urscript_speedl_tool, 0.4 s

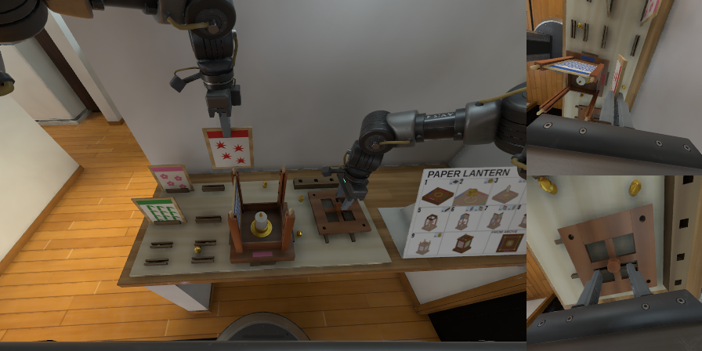R 271 564 392, 0 100 0, -7 0 100, 44. L -98 303 434, 0 100 0, -6 0 100, 4. Base. Head 0 48. Camera 657, 0 74 67, 100 1 0

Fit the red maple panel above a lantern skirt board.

speedl(in_tool([0.000, 0.000, 0.000, 0.00, 0.00, 0.00]), a=5) # right
rq_move(152) # right
speedl(in_tool([-0.140, -0.096, -0.150, 0.00, 0.00, 0.00]), a=5) # left
rq_move(255) # left
set_base([0.000, 0.000, 0.000])
set_head([0.00, 0.00])
